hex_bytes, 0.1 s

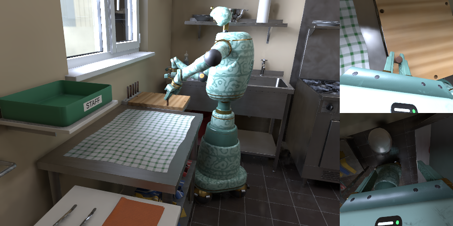R 57 513 2185, 0 100 0, 26 0 97, 110. L -7 466 1596, -44 82 36, 63 0 78, 14. Base. Camera 1413, 1 34 94, 100 -3 0

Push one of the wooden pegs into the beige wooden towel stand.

8008008008008008000008087FD7F6800800800E2C800800800
